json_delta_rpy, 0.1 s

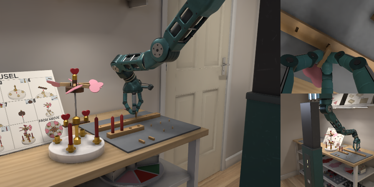R 554 -3 858, -4 0 -100, -3 100 0, 4, tips 0 -16 152, 7 4 152, -6 4 152. Base. Camera -368 689 1162, 77 -61 -18, -62 -78 0

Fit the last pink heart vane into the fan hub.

{"arm": {"position": {"x": 0.0, "y": 0.0, "z": 1.5}, "grip": 0.00}}
